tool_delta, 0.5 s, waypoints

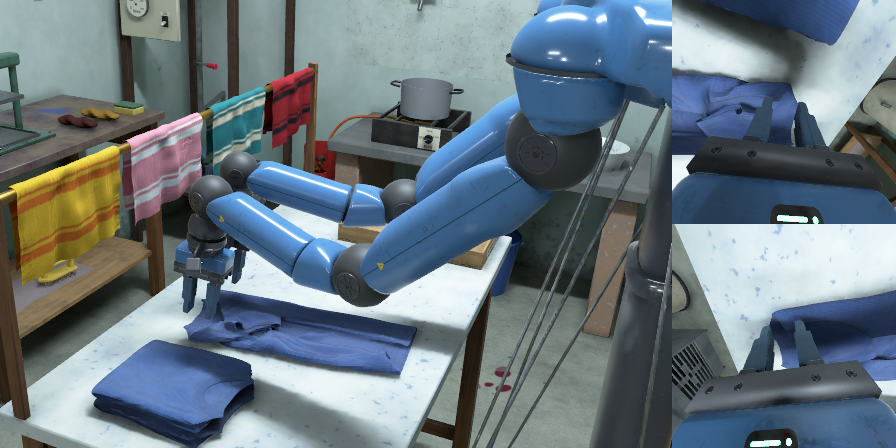R -188 692 1347, -12 99 3, 96 12 -26, 32. L -219 691 1203, -12 99 3, -96 -12 27, 33. Base. Camera 759, 2 39 92, 100 -5 0

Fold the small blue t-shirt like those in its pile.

R501499549482500500505 L501501549517499500504 B500500500
